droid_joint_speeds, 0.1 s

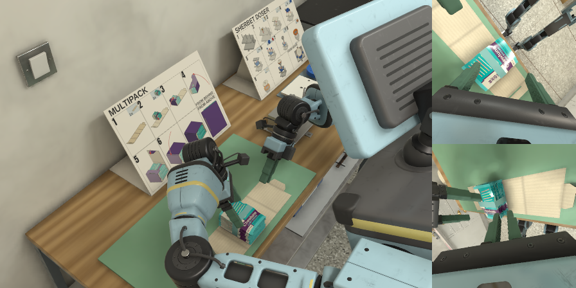R joints 88 43 -68 111 -92 68 60, 462 -82 121, 0 57 -82, 1 -82 -57, 14. L joints 100 19 -78 80 -78 98 -78, 467 50 107, -44 -16 -88, -61 77 17, 91. Torso joints 414. Base. Camera 72 658 1017, 45 -58 -68, -80 -61 0

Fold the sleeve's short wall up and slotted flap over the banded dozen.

[-0.01, -0.02, -0.01, 0.00, -0.03, -0.02, 0.02, 0.87, -0.02, 0.06, 0.03, 0.12, 0.01, -0.09, 0.26, 0.17, 0.000, 0.000, 0.000, 0.00]
